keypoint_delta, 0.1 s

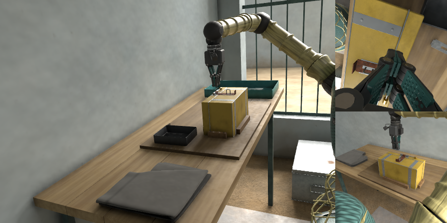R 198 284 1360, 0 100 0, -89 0 45, 0. Base. Camera 529, -3 28 96, 100 10 0

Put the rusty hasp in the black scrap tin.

R506499501503501497495501501 B500500500
